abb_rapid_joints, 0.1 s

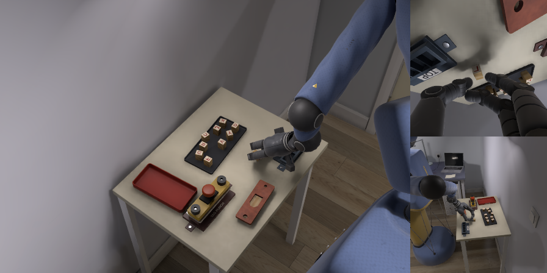R joints 111 29 -127 142 -64 -47 119, 615 -113 47, 61 10 -78, 12 97 23, 6, tips 0 -24 177, 15 23 178, -15 -15 154. Torso joints 566. Camera -121 514 1294, 55 -32 -77, -53 -85 -3
MoveAbsJ [110.9,29.0,-127.2,142.4,-64.2,-46.9,119.1], vmax, fine, tool0;
g_MoveTo 5.5;
Set_thumb [0.0,-24.1,176.7];
Set_index [15.2,22.6,178.0];
Set_middle [-15.2,-14.8,153.9];
Set_torso [565.7];

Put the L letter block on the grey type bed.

MoveAbsJ [109.2,28.8,-127.6,141.7,-64.0,-48.5,118.7], vmax, fine, tool0;
Set_thumb [0.0,-24.4,176.7];
Set_index [15.2,22.7,177.9];
Set_middle [-15.2,-14.7,153.3];
